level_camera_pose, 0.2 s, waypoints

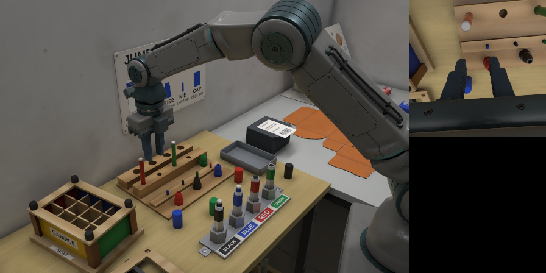R -130 510 816, 1 100 0, 66 0 75, 28. Camera 652, 0 49 87, 100 0 0
R468628454501600500566500575028

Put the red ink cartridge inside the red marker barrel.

R459631459499600501567500575028
